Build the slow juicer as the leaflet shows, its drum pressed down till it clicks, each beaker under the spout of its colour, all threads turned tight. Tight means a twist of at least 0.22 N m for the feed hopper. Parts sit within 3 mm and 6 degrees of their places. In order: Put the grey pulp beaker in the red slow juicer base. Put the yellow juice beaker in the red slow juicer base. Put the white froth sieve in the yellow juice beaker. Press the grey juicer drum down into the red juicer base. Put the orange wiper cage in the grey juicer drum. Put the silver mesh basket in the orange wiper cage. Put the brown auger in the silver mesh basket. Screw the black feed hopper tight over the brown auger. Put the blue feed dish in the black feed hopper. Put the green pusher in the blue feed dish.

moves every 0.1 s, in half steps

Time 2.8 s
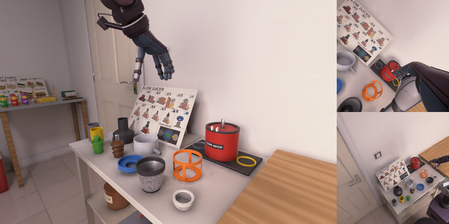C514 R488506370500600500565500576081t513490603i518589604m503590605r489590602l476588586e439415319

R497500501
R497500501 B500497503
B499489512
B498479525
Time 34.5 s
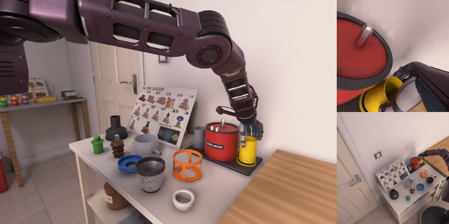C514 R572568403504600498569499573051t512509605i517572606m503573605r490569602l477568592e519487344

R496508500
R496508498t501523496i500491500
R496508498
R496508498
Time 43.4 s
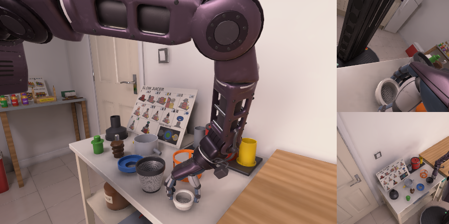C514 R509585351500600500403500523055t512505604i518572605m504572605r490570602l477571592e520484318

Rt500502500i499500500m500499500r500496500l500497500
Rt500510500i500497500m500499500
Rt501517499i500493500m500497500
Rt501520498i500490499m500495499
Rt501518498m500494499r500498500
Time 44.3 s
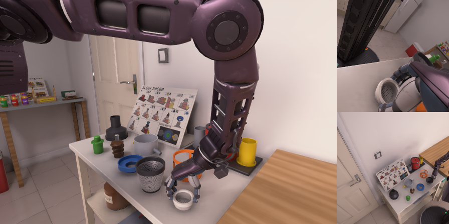C514 R509585351500600500403500523052t513507604i518571605m503572605r490567602l477568592e520484318

R499460502498504499500
R502446505500516500500
R507442508500528500500t500519498i499489500
R517442515500534500500
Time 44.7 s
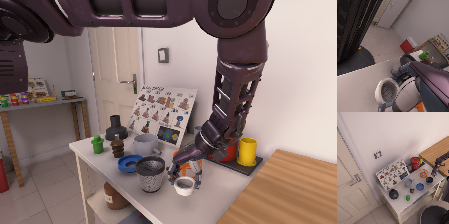C514 R510573352500600500407500537052t513507605i518571605m503572605r490567602l477568592e519477311

R525444522499536502500
R532448530499536502500
R538454535500538500500e495492475
R543462538500538500500e497500483
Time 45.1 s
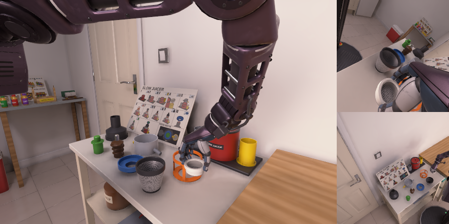C514 R518563359500600500421500561052t513507605i518571606m503572605r490567602l477568592e518473305

R545466539500538500500
R547470540500538500500t499519498
R549474541501536498500
R548478542501536498500
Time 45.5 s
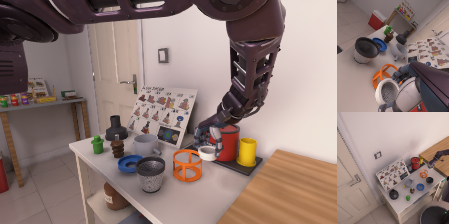C514 R529557367500600500440500580052t512507605i518571606m503572605r490567602l477568592e518473305

R550480543501538498500
R550482543500538500500
R550482543500536500500
R550484543501536498500
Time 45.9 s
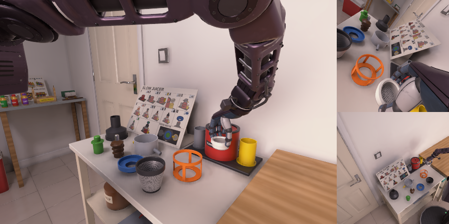C514 R540553376499600499465500594052t512507605i518571606m503572605r490567602l477568592e519474309

R550486543501538498500
R550488543501538498500
R550488543501536498500
R551490544500536500500
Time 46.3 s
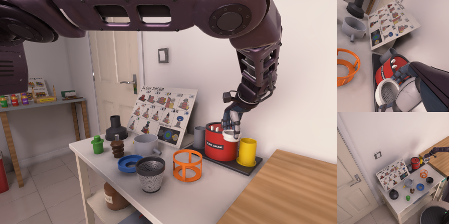C514 R551551386499600500492500600052t512507605i518571606m503572605r490567602l477568592e520476315

R551490544500538500500
R551494544499538497500
R550496543499538497500
R550500543501536498500
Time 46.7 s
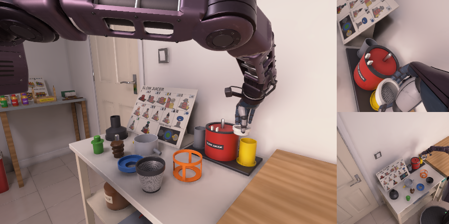C514 R563550395499600500520500598052t512507605i518571606m503572605r490567602l477568592e521480324

R550506543501536498500
R542518537499534497500
R535526529499530497500
R520526517499522497500
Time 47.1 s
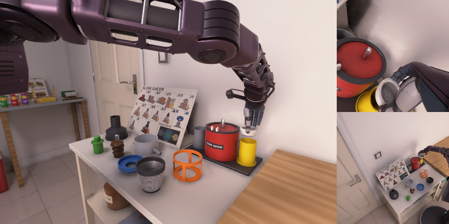C514 R572554403499600500543500590052t512507605i518571606m503572605r490567602l477568592e520485336

R507520508501516498500
R499510502
hold
R496500498498500499500
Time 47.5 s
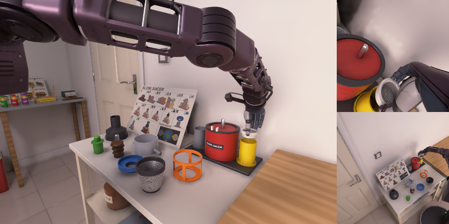C514 R573556403500600501547500588052t512507605i518571606m503572605r490567602l477568592e519487338

hold
hold
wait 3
R495496497
hold
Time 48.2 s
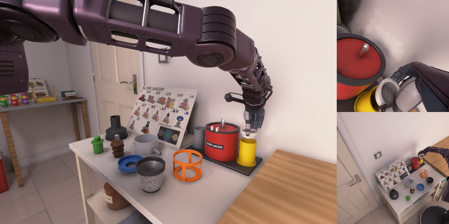C514 R572557403500600500547500588052t512507605i518571606m503572605r490567602l477568592e519487338

hold
hold
R496500498
R496504498502500501500
R496506498
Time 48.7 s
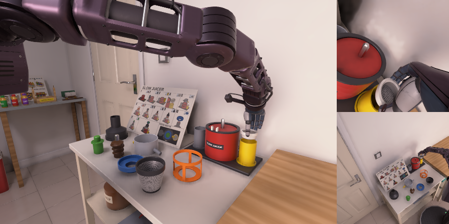C514 R572557403499600500547500588052t512507605i518571606m503572605r490567602l477568592e519487338

R496508498
R496510498
R496510500
R497508501
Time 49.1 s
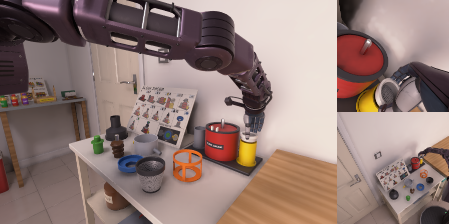C514 R572560402499600501547500588052t512507605i518571606m503572605r490567602l477568592e519489339

R497508501501500498500
R496510498
R496510498
R498508499
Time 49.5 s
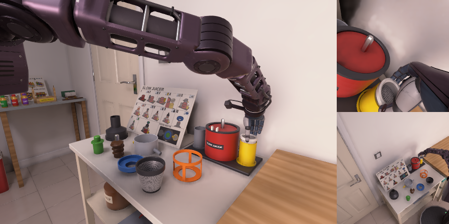C514 R572562402500600501547499588052t512507605i518571606m503572605r490567602l477568592e519490340

R496508500
R496508500
R496510500
R496510498
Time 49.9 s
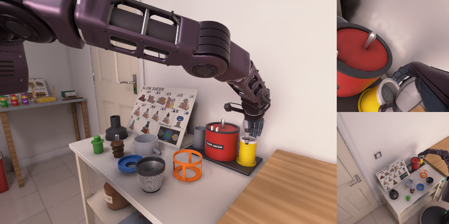C514 R572564403500600501547499588052t512507604i518571606m503572605r490567602l477568592e518492341

R496510498
R497498501
R497496501
hold
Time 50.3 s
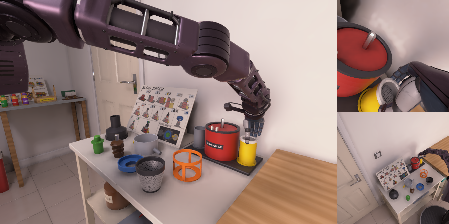C514 R572564403500600501547499588052t512507604i518571606m503572605r490567602l477568592e518492341

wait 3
Rt501518498i499493499m501494499
Rt500505501i499505498m501501499r500501500
Rt499486500i500520495m500516497r500508500l499508498
Rt501469491i500531489m500527492r500528495l498520493
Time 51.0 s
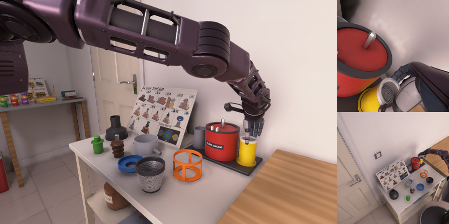C514 R572564403500600501547499588058t512506605i517577604m504576604r490569602l477569592e518492341

Rt501464485i501532487m499534487r500538488l497530485
Rr500529489l498527483
Rt499487490i500510493r500516492l500516487
Rt499495495i500504497m500505497r500509494l501507493
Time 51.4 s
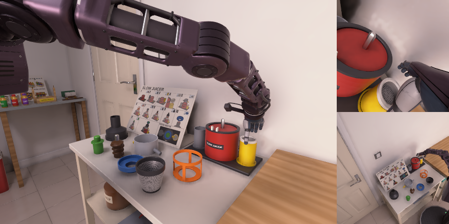C514 R572564403500600501547499588081t513471591i518608591m503609592r490605592l474601575e518492341

Rl500505494
R496486498t501501500i500499501m500499500r500502499l500502498
R496466498t501505504i500496503m500497502
R494448499500492500500t501502501i500498501m500499500
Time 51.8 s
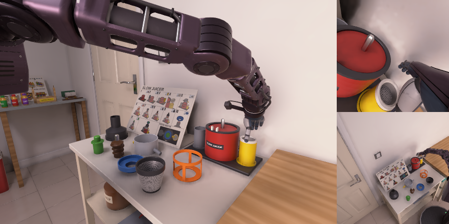C514 R572561403500600501547499588081t513470590i518609591m503609592r490610589l474604571e519490339

R490438502500480500500t500506504i500496502m500498501
R482434504500470500500t500498499i500501499m500501500
R471434508498464499500
R458442512498462499500t500497498i500502499m500501500
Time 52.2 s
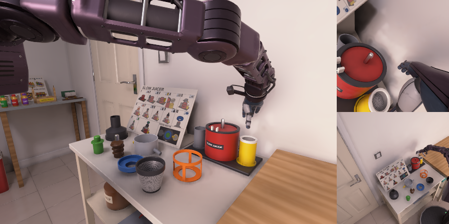C514 R569548404500600500529500596081t513472592i518607592m503609592r490609589l475604571e520484335

R444454516500462500500
R436468519499464502500
R428480522499464502500
R427490523500464500500
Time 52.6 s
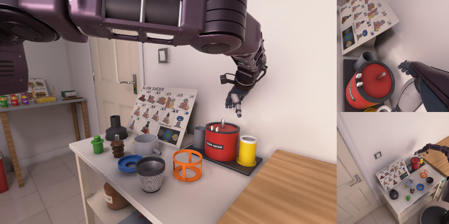C514 R556541408500600500501500600081t513471591i518608591m503609592r490609589l475604572e521481332

R427500523500462500500
R426508523499462502500
R428510522501464503500
R428514522501464503500e499504520
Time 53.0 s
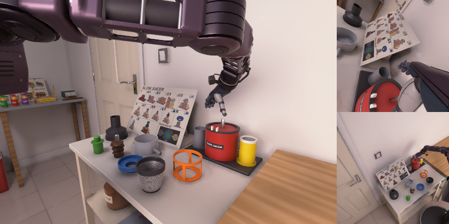C514 R541542412500600500474500597081t513471591i518608591m503609592r490609589l475604572e521482333

R428518522500462500500
R430518523500462500500
R431520521500464500500
R431522521500464500500
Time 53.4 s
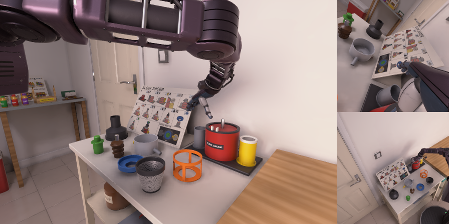C514 R528546417500600500451500587081t513471591i518608591m503609592r490609589l475604572e520484338

R431524521500464500500
R431524521499464502500
R431524521500462500500
R431524521500462500500
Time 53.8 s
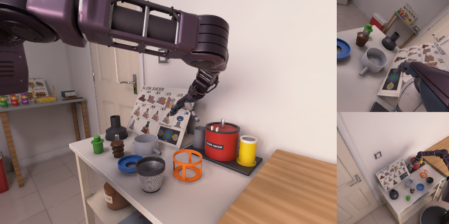C514 R512552422500600500427500568081t513471591i518608591m503609592r490609589l475604572e518488346

R431522521500464500500e484514544
R433524522500464500500e481514546
R433524522500464500500e478516547
R432524519500464500500
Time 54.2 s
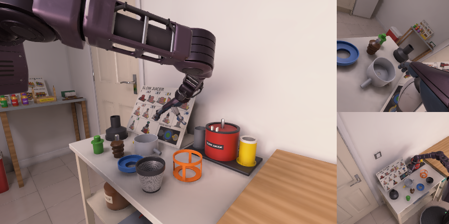C514 R498557426500600500411500545081t513471591i518608591m503609592r490609589l475604572e514492356

R432522519500464500500
R432524519500464500500
R431524521500462500500
R434522520500464500500
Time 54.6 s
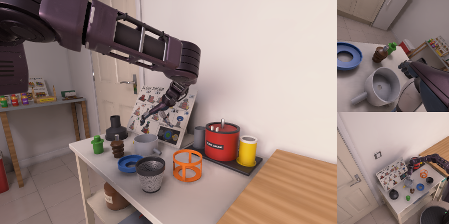C514 R483563431500600500402500519081t513471591i518608591m503609592r490609589l475604572e507497367

R439520518500468500500
R450518515500474500500
R464512509500482500500
R479506505501488498500
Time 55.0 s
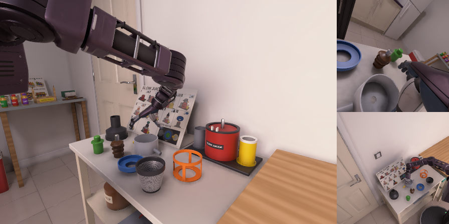C514 R473566434499600500400499501081t513471591i518608591m503609592r490609589l475604572e499500376

R490500502
hold
hold
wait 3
R499500497
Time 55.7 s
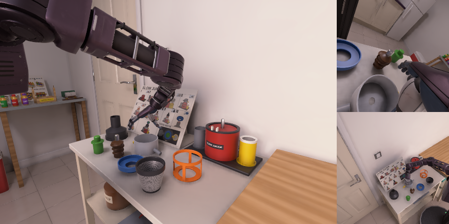C514 R472567434500600500400500497081t513471591i518608591m503609592r490609589l475604572e498501376

hold
hold
hold
R500516500t500502501m500499500r500498501l500499501
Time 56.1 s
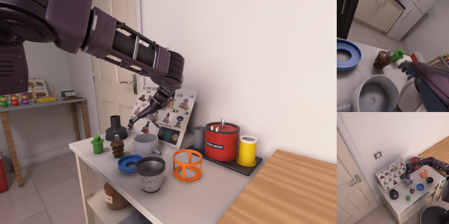C514 R472567434500600500400500497081t513471591i518608591m503609592r490609589l475604572e498501376

R500534500t500505504i500497502m500498501
R497540501t500501501i500499500m500499500r500499501
R497536501500500500500t500504504i500497502m500498501
R498534499t500508505i500496503m500497502e481512511
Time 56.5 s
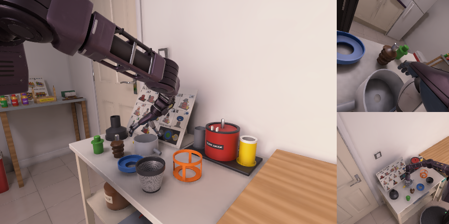C514 R472576435500600500400500497081t513474594i518606592m503607593r490608590l475603573e494505378

R499530497t500510506i500495503m500497502
R498516499t500496497i500502499m500501500
hold
R496502498t500492495i500504498
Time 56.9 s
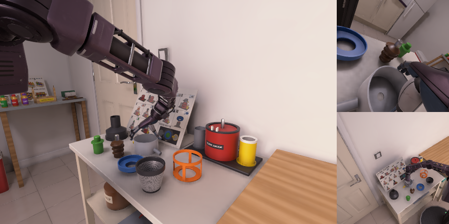C514 R472579435500600500400500497081t513473593i518606593m503607594r490608591l475603573e492506379

Rt500500501i500495504m500495505r500494505l501497504
Rt500509506i500488508m500488508r500488509l502492508
Rt500511507i500488508m500488508r500487509l502491508
Rt500510506i500494504m500494504r500493504l501491508
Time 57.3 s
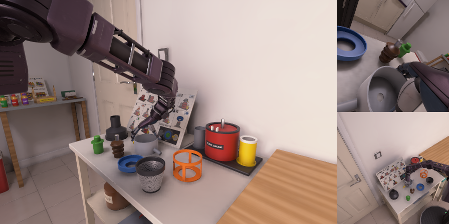C514 R472579435500600500400500497081t513476596i518600598m503599600r490597599l477595580e492506379

Rt500503502i500499500m500500499r500497501l500496503
Rt500504502i500497501m500499499
Rt500508503i500493502m500497499r500497501
Rt500509504i499492503m500496501
Rt499510504i499488505m500492503l499499501
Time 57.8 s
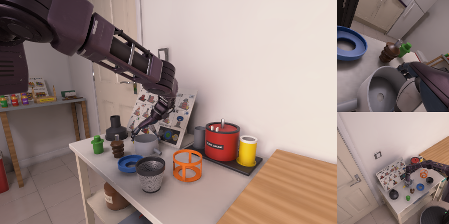C514 R472579435500600500400500497081t514479598i518600598m503600599r489597598l477590584e492506379

Rt498510504m500491504
Rr501496501
hold
Rm501493502
R498498499
R498486499
R498472499
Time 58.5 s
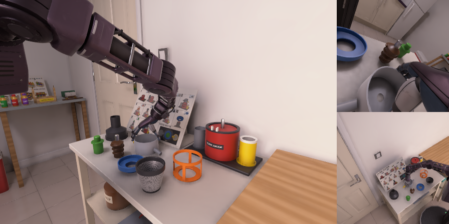C514 R472578435500600500400500497081t513480598i518599598m503599601r490596599l476589585e493506379

R498462499500502500500t497509503r501498501
R498460499500506500500
R498462499500514500500
R501462498500524500500r500496502
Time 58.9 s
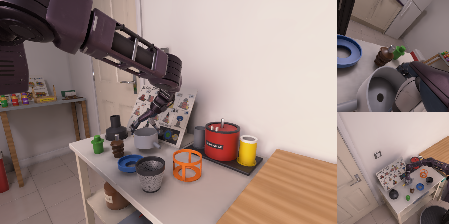C514 R472570435500600500400500502081t513480598i518599598m503599601r490596599l476589585e498502376

R503460499500532500500
R505458498500536500500
R506456496500538500500t498508503r501495502
R509456496502536501500e534468468
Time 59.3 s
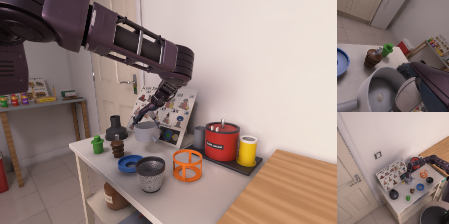C514 R474562434500600499404500528081t513480598i518599598m503599601r489596599l476589585e505497369

R512456495502536501500
R516460495500536500500
R518460496500538500500
R521462495500538500500
